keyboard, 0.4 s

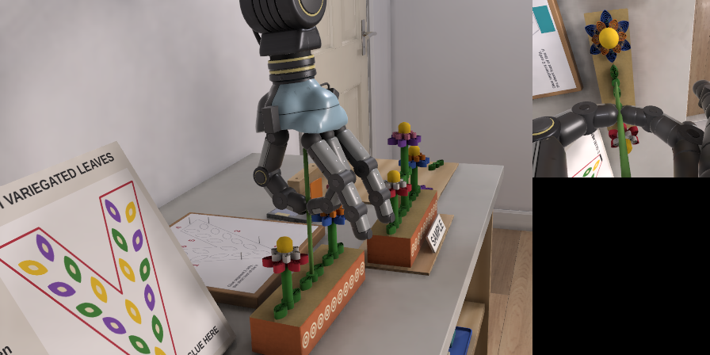R 38 290 787, 7 100 -6, 80 -9 -59, 0, tips 0 -15 157, 30 95 176, 0 8 159, -30 94 176. Camera 442, -2 29 96, 100 7 0

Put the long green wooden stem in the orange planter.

> f9 x1
